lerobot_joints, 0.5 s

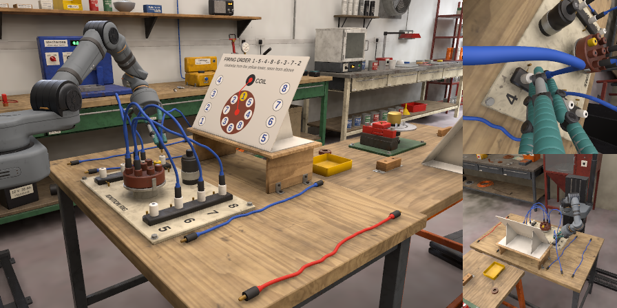R joints -8 -27 47 88 -61 96 30, 537 60 109, -8 -70 -71, -9 -70 71, 19. Torso joints 732. Base. Camera -45 -1110 446, 58 76 -29, 79 -61 -1
{"j1.pos": -8.2, "j2.pos": -27.3, "j3.pos": 47.1, "j4.pos": 88.3, "j5.pos": -61.3, "j6.pos": 95.8, "j7.pos": 29.6, "grip.pos": 15, "t1.pos": 731.8, "forward.pos": 0.0, "left.pos": 0.0, "turn_left.pos": 0.0}

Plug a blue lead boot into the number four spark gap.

{"j1.pos": -7.8, "j2.pos": -27.8, "j3.pos": 49.1, "j4.pos": 88.4, "j5.pos": -60.4, "j6.pos": 93.4, "j7.pos": 31.9, "grip.pos": 0, "t1.pos": 731.8, "forward.pos": 0.0, "left.pos": 0.0, "turn_left.pos": 0.0}
